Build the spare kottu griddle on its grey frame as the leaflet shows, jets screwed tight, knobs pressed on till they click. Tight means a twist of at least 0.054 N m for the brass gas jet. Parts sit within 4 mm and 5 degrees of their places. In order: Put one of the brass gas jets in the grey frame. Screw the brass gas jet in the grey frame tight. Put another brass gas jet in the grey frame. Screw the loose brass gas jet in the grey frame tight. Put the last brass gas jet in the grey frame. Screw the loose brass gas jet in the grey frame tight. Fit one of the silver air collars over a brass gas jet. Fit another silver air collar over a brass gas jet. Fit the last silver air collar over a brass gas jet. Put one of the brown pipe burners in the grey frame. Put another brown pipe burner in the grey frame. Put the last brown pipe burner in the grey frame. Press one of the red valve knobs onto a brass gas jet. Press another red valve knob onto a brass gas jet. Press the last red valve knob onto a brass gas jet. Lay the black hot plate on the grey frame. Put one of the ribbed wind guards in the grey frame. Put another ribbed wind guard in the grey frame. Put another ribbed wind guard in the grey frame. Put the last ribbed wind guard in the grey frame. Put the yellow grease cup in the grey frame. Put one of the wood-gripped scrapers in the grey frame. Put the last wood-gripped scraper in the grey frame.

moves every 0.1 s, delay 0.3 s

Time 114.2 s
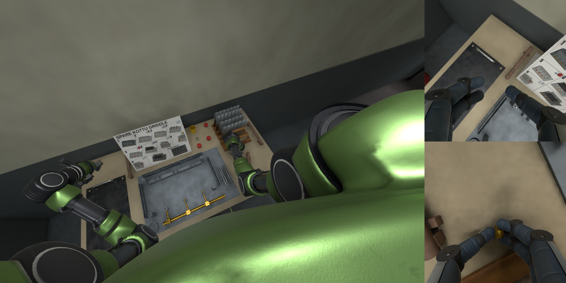C561 R544744360500600500401500511001t500492644i512510646m488510646e543652285 L361660297460590518553507585030t500524646i512477647m488477647e435653230

R500437500
R500438499t500506497i500495498m500495498
R500448499t500507497i500494498
R500468499m500494498
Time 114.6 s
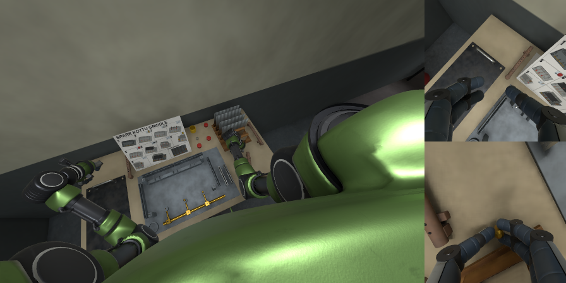C561 R544733360500600500401500511001t500492644i512510646m488510646e544653280 L361660297460590518553507585030t500524646i512477647m488477647e435653230

Rt500508497
hold
Rt500507497
R501499499
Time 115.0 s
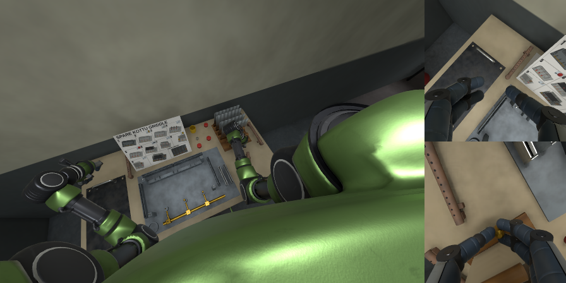C561 R544717360500600500401500511001t500492644i512510646m488510646e544653278 L361660297460590518553507585030t500524646i512477647m488477647e435653231

Rt500504498i500495498m500496498 B499501500
Ri500496498 B494507500
Rt500504499m500497499 B485518500
Rt500505498m500496499 B474530500
